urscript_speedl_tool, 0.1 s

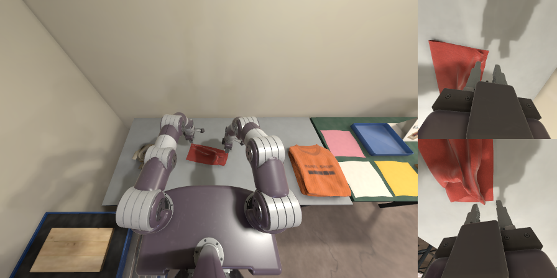R 135 907 492, 0 100 0, 16 0 99, 40. L -129 899 569, 2 99 12, 16 -12 98, 30. Base. Head 0 57. Camera 1783, 0 84 54, 100 0 0

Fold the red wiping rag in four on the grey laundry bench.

speedl(in_tool([-0.001, -0.001, -0.010, 0.00, 0.00, 0.00]), a=5) # right
rq_move(147) # right
speedl(in_tool([0.001, 0.004, -0.006, 0.00, 0.00, 0.00]), a=5) # left
rq_move(174) # left
set_base([0.000, 0.000, 0.00])
set_head([0.00, 0.00])
